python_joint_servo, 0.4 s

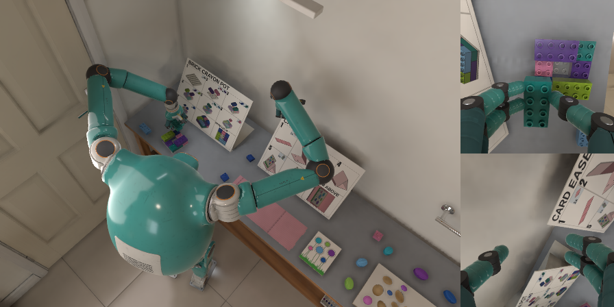R joints 89 76 -45 107 81 -94 -138, 529 -278 1167, 51 -2 -86, -85 -15 -51, 67, tips 0 -43 145, 12 41 146, -12 41 147. L joints 104 61 -111 109 90 -55 39, 447 203 863, 8 0 -100, -88 48 -7, 27, tips 0 22 145, 12 -22 146, -12 -22 146. Torso joints 476. Base. Camera -409 -406 2281, 49 18 -85, 38 -92 2
right.servo_j([1.552, 1.321, -0.793, 1.867, 1.409, -1.646, -2.404])
right.gripper.move(0.067)
right.move_thumb(0.000, -0.043, 0.145)
right.move_index(0.012, 0.041, 0.146)
right.move_middle(-0.012, 0.041, 0.147)
left.servo_j([1.814, 1.071, -1.933, 1.910, 1.565, -0.961, 0.681])
left.gripper.move(0.027)
left.move_thumb(0.000, 0.022, 0.145)
left.move_index(0.012, -0.022, 0.146)
left.move_middle(-0.012, -0.022, 0.146)
torso.move(0.476)
base.move(0.000, 0.000, 0.000)

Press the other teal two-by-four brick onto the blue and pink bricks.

right.servo_j([1.553, 1.322, -0.792, 1.868, 1.409, -1.646, -2.403])
right.move_middle(-0.012, 0.042, 0.146)
left.servo_j([1.770, 1.026, -1.924, 1.863, 1.622, -0.971, 0.660])
left.gripper.move(0.012)
left.move_thumb(0.000, 0.010, 0.141)
left.move_index(0.012, -0.013, 0.144)
left.move_middle(-0.012, -0.012, 0.144)
